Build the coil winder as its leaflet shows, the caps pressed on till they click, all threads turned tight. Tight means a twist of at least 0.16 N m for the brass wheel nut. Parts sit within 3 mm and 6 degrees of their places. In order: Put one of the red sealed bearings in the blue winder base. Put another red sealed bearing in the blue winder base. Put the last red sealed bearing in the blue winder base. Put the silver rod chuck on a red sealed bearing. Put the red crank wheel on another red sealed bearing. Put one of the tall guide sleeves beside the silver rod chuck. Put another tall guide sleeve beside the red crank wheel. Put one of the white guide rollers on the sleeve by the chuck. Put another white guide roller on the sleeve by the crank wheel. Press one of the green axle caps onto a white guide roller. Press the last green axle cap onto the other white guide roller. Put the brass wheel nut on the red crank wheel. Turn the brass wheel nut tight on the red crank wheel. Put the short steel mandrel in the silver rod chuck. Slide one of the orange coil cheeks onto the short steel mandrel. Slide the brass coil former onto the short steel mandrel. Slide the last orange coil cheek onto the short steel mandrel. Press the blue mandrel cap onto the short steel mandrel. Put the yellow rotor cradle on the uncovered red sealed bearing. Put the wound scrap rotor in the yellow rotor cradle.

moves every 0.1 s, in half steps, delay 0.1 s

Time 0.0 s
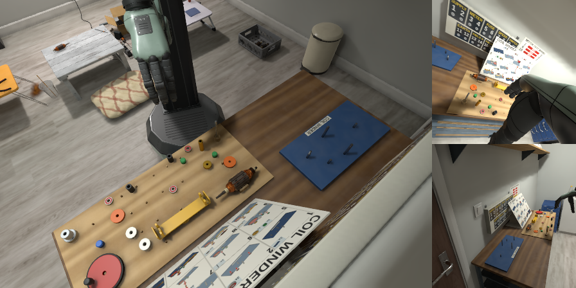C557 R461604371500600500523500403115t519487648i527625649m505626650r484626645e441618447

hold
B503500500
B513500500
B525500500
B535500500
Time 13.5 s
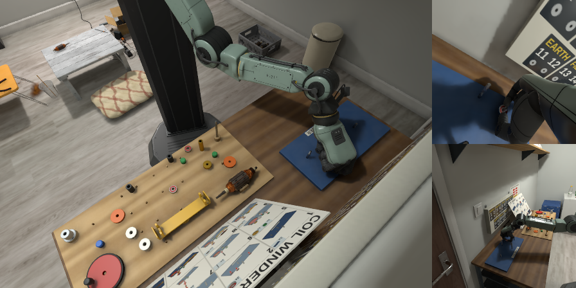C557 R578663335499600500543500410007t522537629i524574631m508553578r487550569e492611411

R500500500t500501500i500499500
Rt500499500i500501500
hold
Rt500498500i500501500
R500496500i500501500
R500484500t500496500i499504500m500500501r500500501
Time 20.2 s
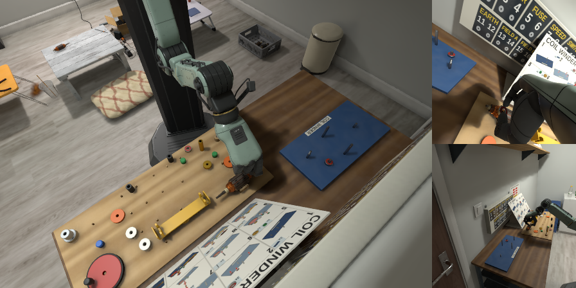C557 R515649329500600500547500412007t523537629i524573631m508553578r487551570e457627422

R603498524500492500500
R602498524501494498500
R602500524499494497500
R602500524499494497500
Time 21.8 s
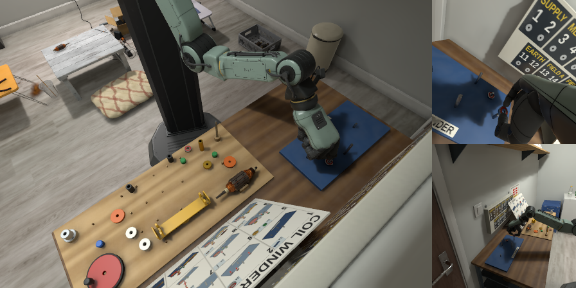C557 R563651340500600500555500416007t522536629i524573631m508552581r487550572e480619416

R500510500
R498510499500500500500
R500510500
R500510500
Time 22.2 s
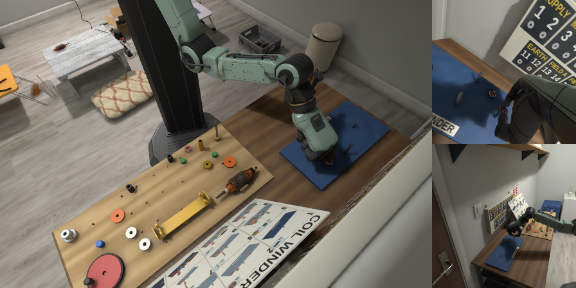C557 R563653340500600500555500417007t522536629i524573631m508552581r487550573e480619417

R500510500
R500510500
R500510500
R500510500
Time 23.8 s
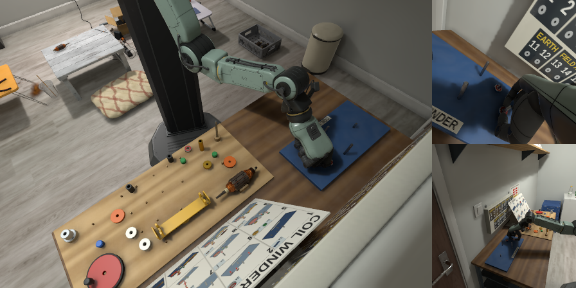C557 R563663340500600500555500417007t522536629i524573630m508552581r487550573e478620418

hold
R500502500t500501500i500499500
R500500500t500500501i500499500
Rt500499500i500501500
R500500500
Rt500498500i500502500
R500496500t500498500i500503500m500500501r500500501
R500484500t500497500i499505500m500500504r500499504
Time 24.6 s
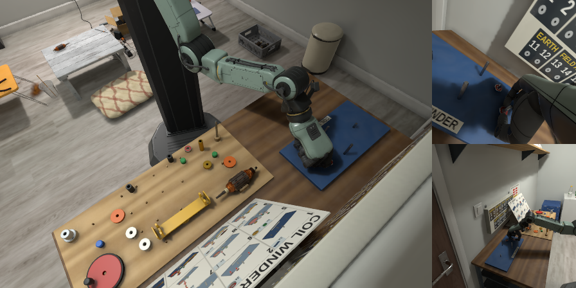C557 R563663340500600500555500417009t522535629i524575631m508552581r487550573e478620418

R498470499t500499500m500500506r500499505
R490460498m500500506r500499505
R474458494
R441468485500498500500m500500502
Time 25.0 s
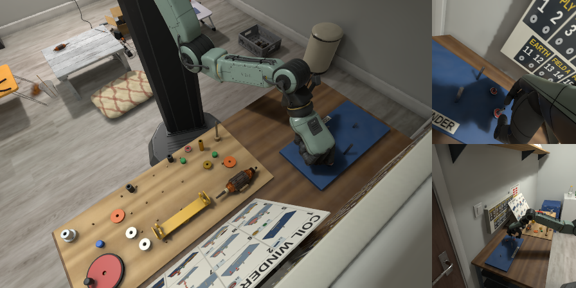C557 R562656340501600500555500417013t522533629i523579631m508552588r487548578e478620417

R411480478502496501500r500500501
R398486476502496501500
R395490479500496500500
R393494487500496500500
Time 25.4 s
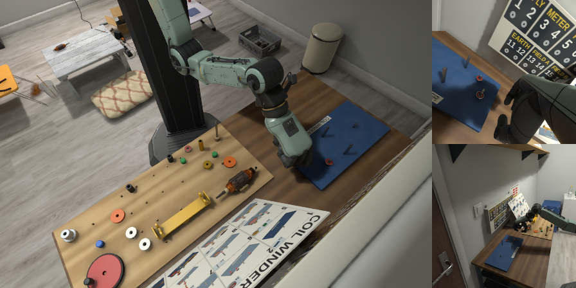C557 R542651335501600500557499418013t522533629i523579631m508552589r487548580e470623418

R393494498501496503500m500500501
R393494507501496503500
R396494515502494501500
R395494521502494501500
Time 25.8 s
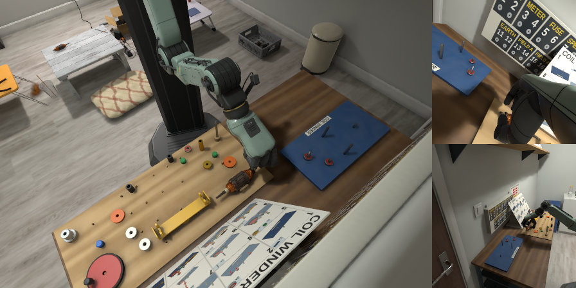C557 R519649336501600500560499420013t522533629i523579631m508552590r487548580e458627424

R395496526501496503500
R398496529501496503500
R399496532502496501500
R398498534502496501500
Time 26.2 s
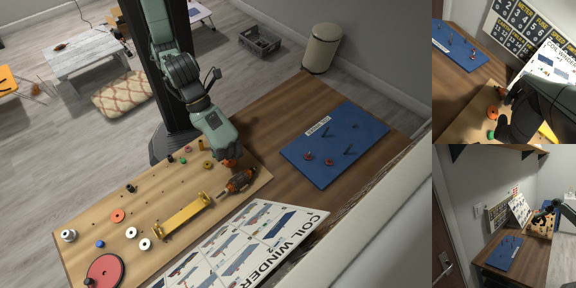C557 R496648342501600500563499423013t522533629i523579631m508552590r487548580e449630433

R400500534501496503500
R408508532501496503500
R421516527
R444524520
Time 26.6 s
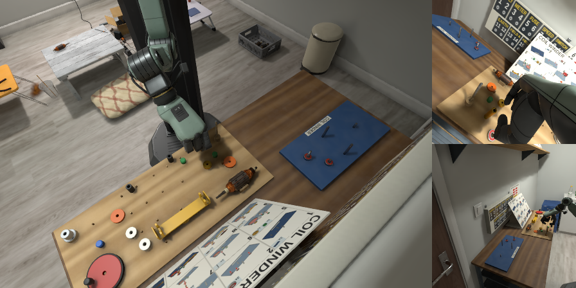C557 R474649349501600499566499425013t522533629i523579631m508552590r487548580e444631444

R466528511501498503500
R485518504
R497506501502500501500
hold
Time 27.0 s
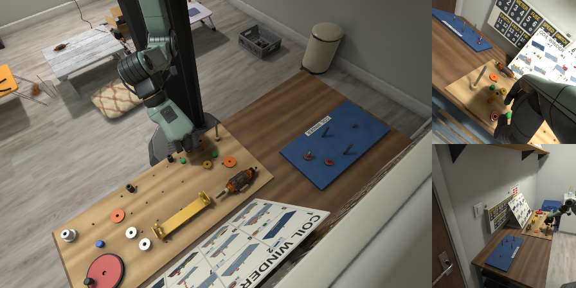C557 R468653351500600500566500425013t522533629i523579631m508552590r487548580e443631449

R500500500
R500504500
R500520500
R500538500
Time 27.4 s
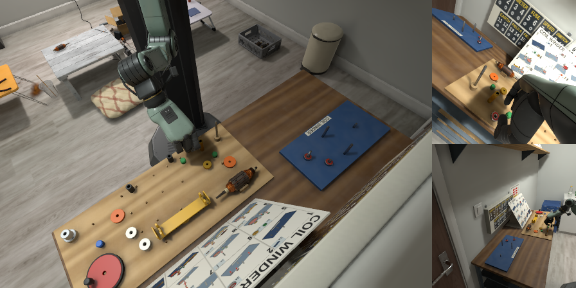C557 R468654351500600500566500425013t522533629i523579631m508552590r487548580e443631449

R500542500
R500536500
R500526500
R500518500
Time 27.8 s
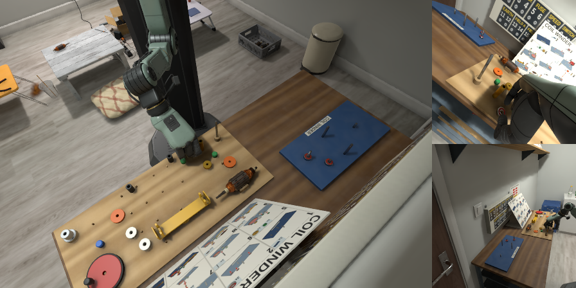C557 R468662351500600501566500425013t522533629i523579631m508552590r487548580e443631452

R500510500
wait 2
Rt500502500i500498500
Rt501505500i501495500
Ri501495500
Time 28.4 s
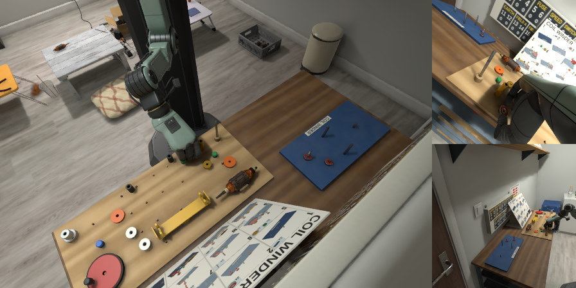C557 R468664351500600500566500425012t522534629i523579631m508552590r487548580e443631453

Rt500503500i500495500
Rt500497500i500499500
Rt500499499i500498499m500500499r500500499
R500498500t501501498i501497498m500499496r500500496
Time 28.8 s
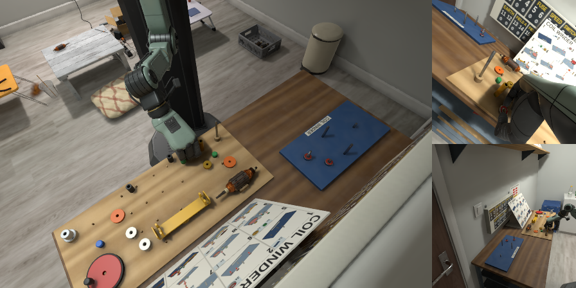C557 R468664351500600500566500425007t522537629i524574631m508552590r487548580e443631453

R500484500t500503498i500496498
R502466501t500503499i500497499m500500496r500500496
R504444500i501496499m500500496r500500497
R511424501500498500500m500500496r500500497
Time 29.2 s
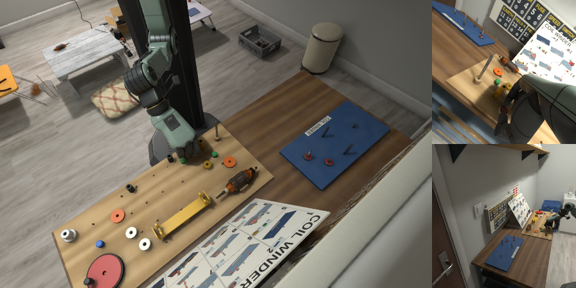C557 R468660351500600500566500425007t523536628i524573630m508551585r487548575e443631452

R530414503502496501500t500504499m500500496r500501497
R548414505m500500497r500501497
R572432507503496499500
R592456510501496498500m500501498r500501498
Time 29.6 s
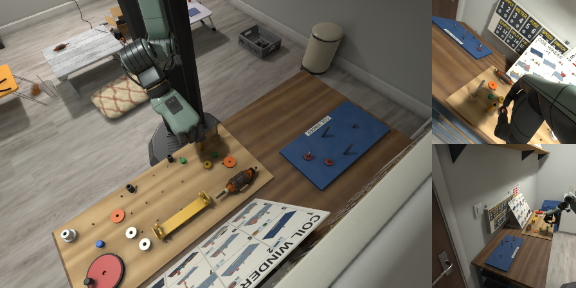C557 R474642352500600500567500426006t522536629i524573631m508552580r487549571e444631443

R602480513500496500500
R606496515500496500500
R607504513501494498500
R607506513
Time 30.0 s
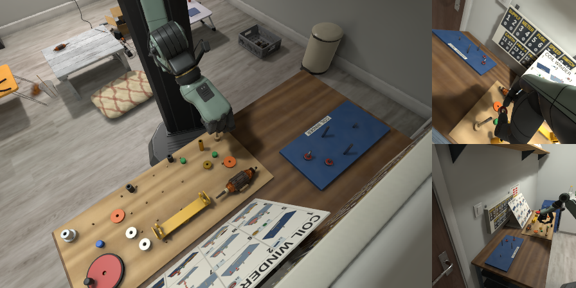C557 R493636354499600500569501428007t522537629i524573631m508552579r487550570e447630437

R607506513499496497500
R607504513499494497500
R607506513501494498500
R607506513499496497500
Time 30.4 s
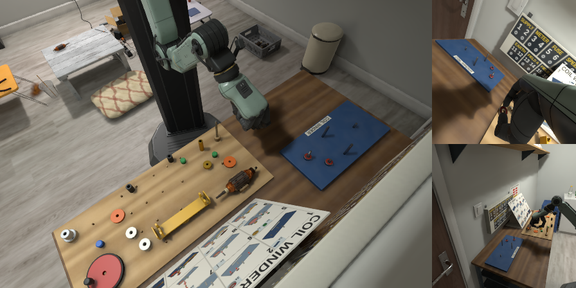C557 R517638357499600500572501430007t522537629i524573631m508553578r487550569e455629432

R607506513499496497500
R607506513499494497500
R607506513499494497500
R608506511499494497500
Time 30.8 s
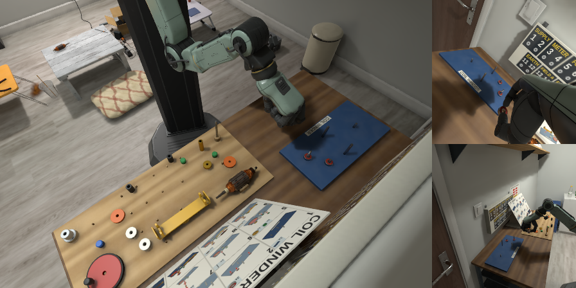C557 R544639361499600501575501433007t522537629i524573631m508553578r487550569e465626427

R607506513
R605506512499496497500
R605506512499494497500
R608506511
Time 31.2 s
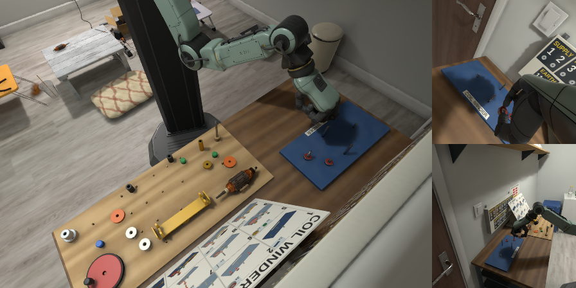C557 R568640363499600501577501436007t522537629i524573631m508553578r487550569e479621423

R608508511499496497500
R605512512499496497500
R599524511499496497500
R591536510
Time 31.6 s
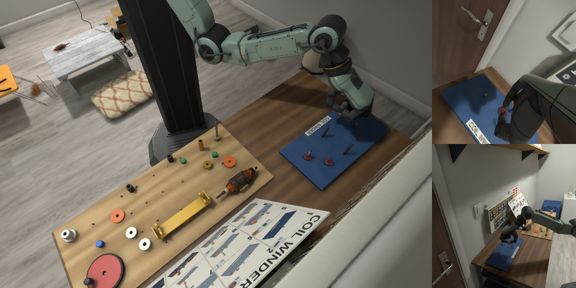C557 R592642366499600501579501439007t522537629i524573631m508553578r487550569e494613420

R565546507499498497500
R539548503
R517542501
R504532497
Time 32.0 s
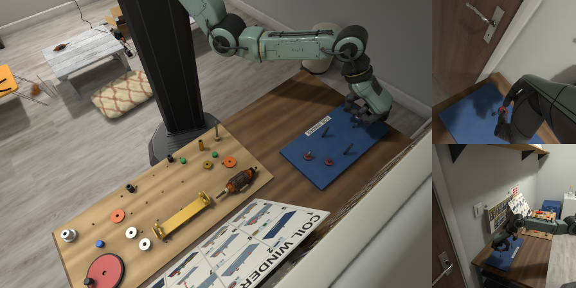C557 R607652368499600501580501440007t522537629i524573631m508553578r487550569e504606419

R497520496
Rt501502499i500498499m500501500
Rm500501502r500500502
hold
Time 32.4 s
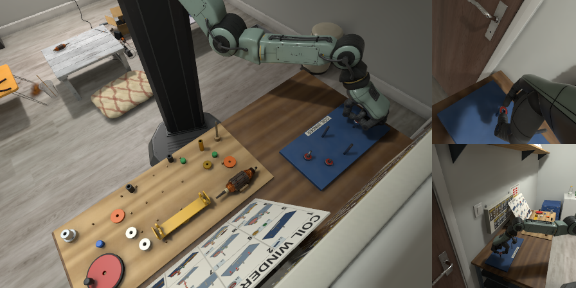C557 R608656368500600500580500440007t522537629i524573631m508553578r487550569e504606419

Rt500502499m500500502r500500502
R500502500m500499502r500500502
R500504500
R500508500500498500500
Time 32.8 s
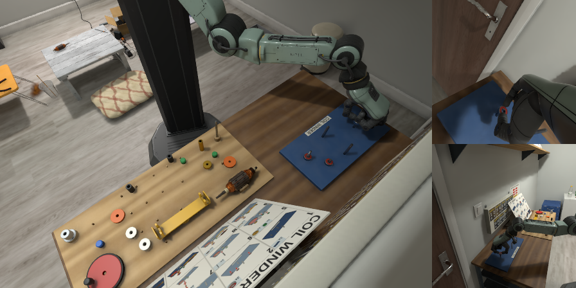C557 R608656368500600500580500440007t523536629i524573631m508553581r487550572e503606419

R500510500
R500508500
R500508500
R500508500
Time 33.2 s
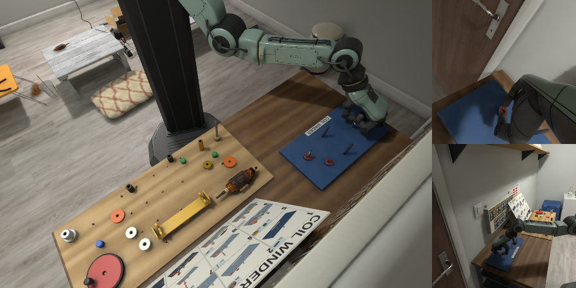C557 R608658368500600500581500441007t523536629i524573631m508552582r487550573e503606419

R500508500
R500510500
R500510500
R500508500
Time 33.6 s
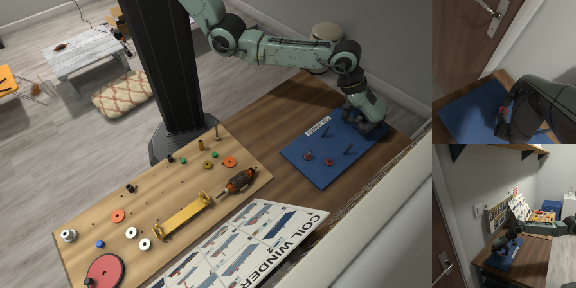C557 R608660368500600500581500441007t523536629i524573631m508552582r487550573e503606419

R500508500
R498508499
R498508499
hold
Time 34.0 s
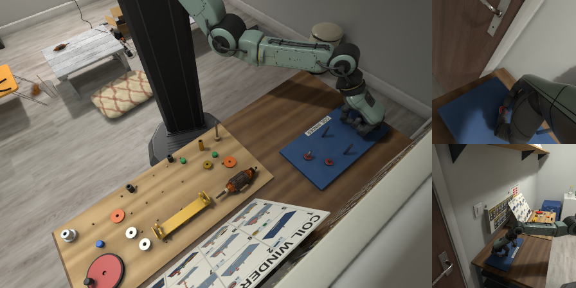C557 R608662368500600500581500441007t523536629i524573631m508552582r487550573e503606419

R499502502
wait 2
R500500500
Rt500501500i500499500
R500498500t500499500i500501500
hold
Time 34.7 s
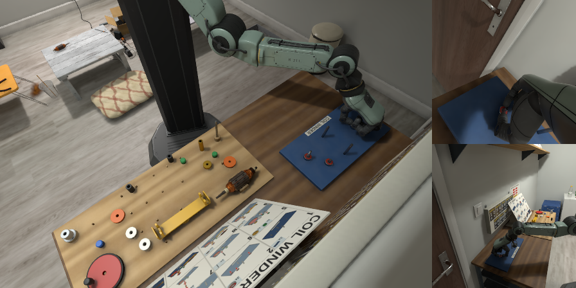C557 R608663368500600500581500441007t523536629i524573631m508552582r487550573e503606419

Rt500498500i500502500
R500498500t500496500i499505500m500500503r500499503
R500490500t499497500i499505500m500500505r500499505
R500480500t499499500m500500506r500499505
R500472500
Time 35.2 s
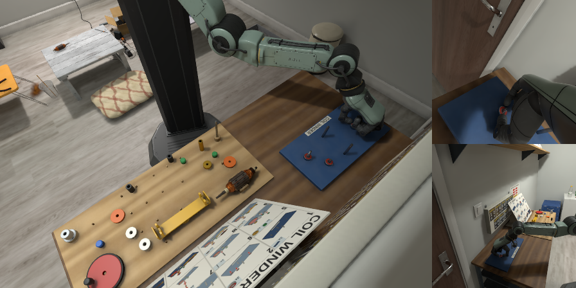C557 R608662368500600500581500441013t523533629i523578631m508552585r487549576e503606419

R500468500t500501500r500500502
R500478500m500500501r500500501
hold
Rm500500501
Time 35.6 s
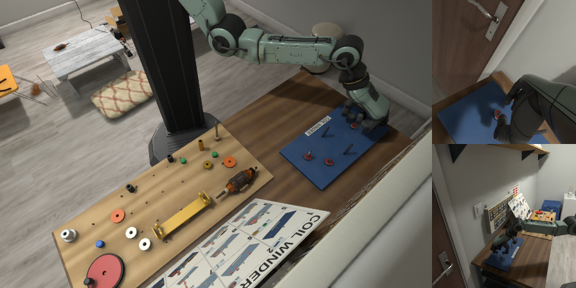C557 R608656368501600500581500441013t522533629i523579631m508552588r487549579e503606419

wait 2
Rt501497505i500505507m499500505
Rt500485516i500519517m499502524
Rt501468519i504535518m498526548
Rt501464513i505536509m500565551
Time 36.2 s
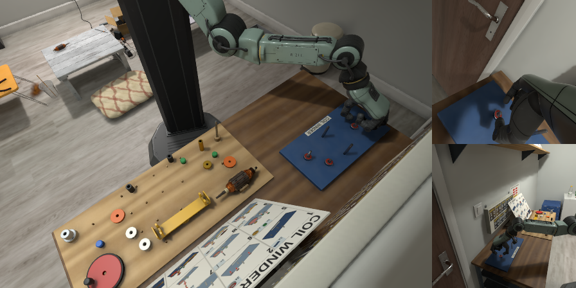C557 R608656368500600500581500441030t523523641i523594645m507552607r487549579e503606419

Rt499472504i506520502m501561532
Rt497486499i505507499m502544509
Rt497493498i503503499m501518500
Rt498497499
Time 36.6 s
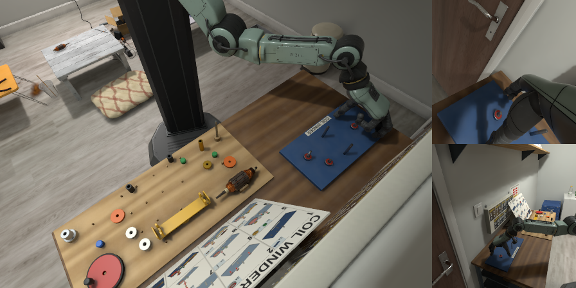C557 R608656368500600500581500441112t521489648i530620651m508621650r487549579e503606419

hold
hold
R484480497t500501501i500501500m500499500
R464460492500502500500t500505501i500497500m500495500
R435462483500504500500t500508501i500493500m500492500
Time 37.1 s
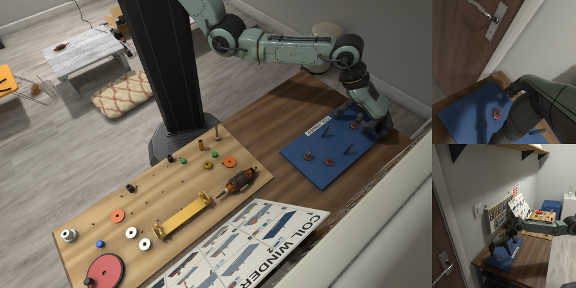C557 R607654368500600500581500441115t520487648i530622650m508625650r487549579e502607419

R409474477500504500500t500510501i500491500m500490500
R397484474502506501500t500510500i500491499m500490500
R395492475501506503500i500491499m500489500
R393496474501506503500t499504498i501491499m500489500
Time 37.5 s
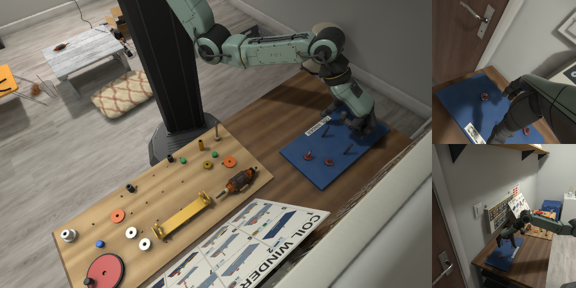C557 R589648363501600500578499438095t520498650i530611650m508614650r487549579e490615420

R394496472501506503500t499503499i501490500m500489500
R395496470501506503500t500507500i500490500m501490500
R395496470501508503500t500509500i500489500m501490500
R395498470501508503500t500511500i500489500m500489500
